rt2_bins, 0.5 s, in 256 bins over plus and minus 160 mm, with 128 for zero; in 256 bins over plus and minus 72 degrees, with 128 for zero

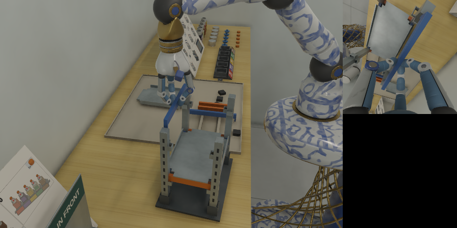R 513 299 290, -6 1 -100, 99 -13 -6, 4, tips 0 -15 146, 7 5 144, -4 5 146. Base. Camera 367 1050 749, 17 -82 -55, -98 -20 0

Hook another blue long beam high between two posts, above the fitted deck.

0 129 128 100 128 128 128 230 128 128 128 128 128 128 128 128 128 128 128 128
